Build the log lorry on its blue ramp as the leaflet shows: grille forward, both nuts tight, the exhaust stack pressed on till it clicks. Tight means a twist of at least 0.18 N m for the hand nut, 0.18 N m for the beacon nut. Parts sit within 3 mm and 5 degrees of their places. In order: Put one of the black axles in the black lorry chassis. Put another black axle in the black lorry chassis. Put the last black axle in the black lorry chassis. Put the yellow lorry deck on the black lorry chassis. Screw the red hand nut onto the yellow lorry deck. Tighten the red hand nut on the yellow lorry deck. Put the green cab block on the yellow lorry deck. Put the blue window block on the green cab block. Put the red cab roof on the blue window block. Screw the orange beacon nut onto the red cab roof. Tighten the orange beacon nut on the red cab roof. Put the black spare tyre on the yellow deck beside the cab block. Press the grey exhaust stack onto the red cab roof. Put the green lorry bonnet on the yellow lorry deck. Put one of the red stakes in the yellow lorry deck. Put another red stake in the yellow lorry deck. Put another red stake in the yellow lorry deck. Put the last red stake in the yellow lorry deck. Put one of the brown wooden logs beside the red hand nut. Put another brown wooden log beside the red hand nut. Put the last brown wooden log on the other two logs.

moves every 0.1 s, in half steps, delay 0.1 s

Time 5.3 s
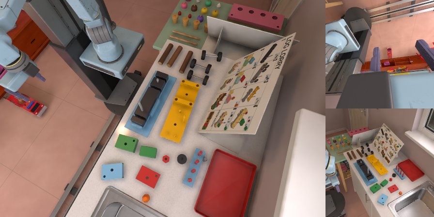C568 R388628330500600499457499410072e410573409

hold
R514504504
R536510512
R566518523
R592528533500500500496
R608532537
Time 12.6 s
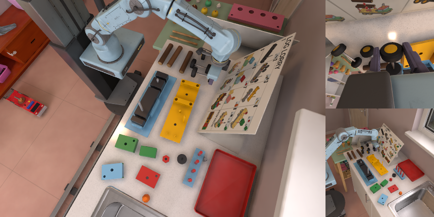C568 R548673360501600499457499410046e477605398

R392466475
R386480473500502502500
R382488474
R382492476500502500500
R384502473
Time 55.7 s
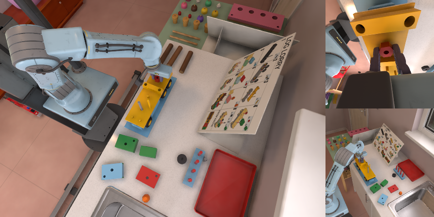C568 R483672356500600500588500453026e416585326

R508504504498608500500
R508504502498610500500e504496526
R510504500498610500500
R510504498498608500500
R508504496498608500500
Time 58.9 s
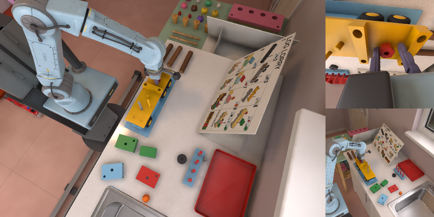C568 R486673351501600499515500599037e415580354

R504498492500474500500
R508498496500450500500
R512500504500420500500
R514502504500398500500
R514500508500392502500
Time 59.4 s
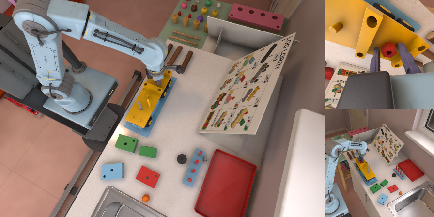C568 R488673350501600500468500595037e416581351

R514500510500390500500
R510500514500390500500
R508500516500390500500e508506478
R504500516500392500500e506506476
R500500514500390500500
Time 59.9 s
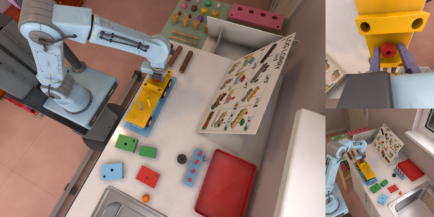C568 R491673354500600499402501520037e419582346

R496498516500388500500
R494500516500390502500
R490500514500392502500
R488500512500388500500
R486500508500390500500
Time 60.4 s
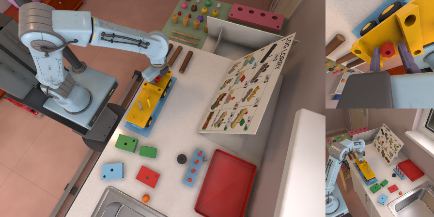C568 R489672358500600499435500424037e419583341

R484500506500392500500e492500474
R482500502500390500500e492500470
R482500498500390500500e490500472
R484500496500392500500e492502472
R486500492500394500500
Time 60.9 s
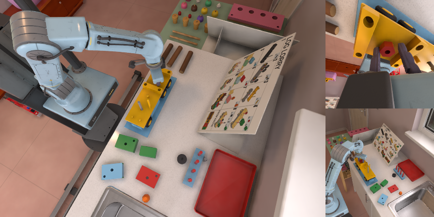C568 R485673358501600499531499405037e417583334

R488500490500394500500
R490500488500396500500
R492500486500396500500
R496500484500396500500
R500500484500396502500e503518456
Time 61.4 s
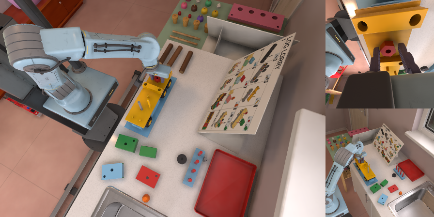C568 R482672355501600500597499475037e415584326

R502500484500394502500
R506500484500398500500
R508500488500400500500e513530448
R510502488500396500500e525554424
R514500488500394500500e535576408
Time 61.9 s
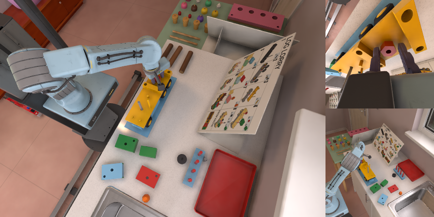C568 R483673351500600499574500567037e417590314

R514498492500406500500e533572426
R512500494500424500500e524544462
R506500498500452500500
R502500500500480500500
hold
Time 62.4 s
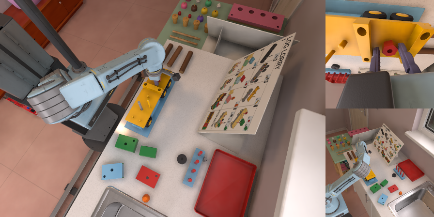C568 R486672350501600500514500599037e424604299

hold
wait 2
R502502508
R500502512500500502462
R500502508
R500500502
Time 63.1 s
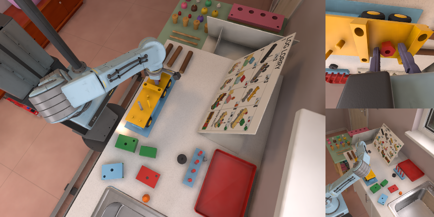C568 R486673351500600500514500599037e425604300

hold
hold
hold
R500500500500504500500
R498500500500524500500
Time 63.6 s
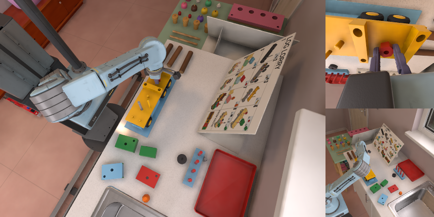C568 R486673351500600500514500599027e425604300

R496500502500548500500
R492502504500578500500e479456540
R490504508500598500500e465426580
R490504510498604500500e465422600
R492504510498606500500e473440590
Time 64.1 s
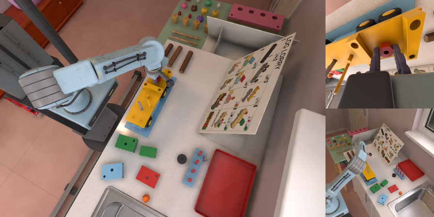C568 R484673352500600500564500577027e421595309

R494504510500606500500e485464564
R496504510498606500500e493480546
R500504510498606500500
R502504510500604500500
R504504508498604500500
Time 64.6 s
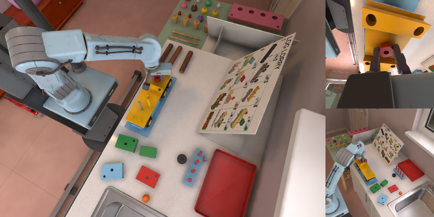C568 R483673355501600500599499487027e416585326

R506504508498606500500
R508504506500604500500
R508504504500606500500
R510504502498606500500
R510504500498608502500
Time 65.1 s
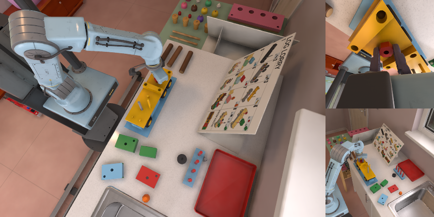C568 R485673357501600500543499410027e416582335

R510504498500608500500e508500518
R510504494500608500500
R510504492500612502500
R508504490500612502500
R506504488500610500500
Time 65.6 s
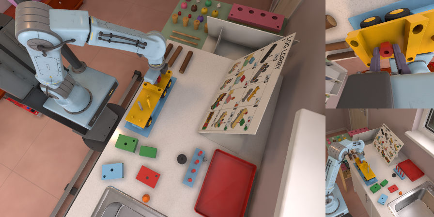C568 R488673357501600500444500417027e418582341

R504504486500610500500
R502504486500610502500
R500504486500610502500
R498506486500610500500
R494506486500610500500e498500512
